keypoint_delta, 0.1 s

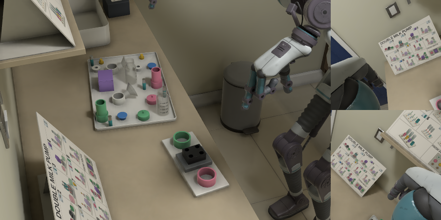R 1 709 1399, 0 100 0, -85 1 -52, 75, tips 22 -9 153, 21 118 156, 8 55 93. L 249 800 1023, 0 100 0, 87 0 50, 83, tips 22 14 152, 22 -126 154, 8 -54 93. Base. Camera 1213, -1 64 77, 100 1 0

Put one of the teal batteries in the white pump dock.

R467541497487499498513499503t500510500i500492499m500500500 L499500500504501503497501498t500500500i500496498m500500500 B500500500
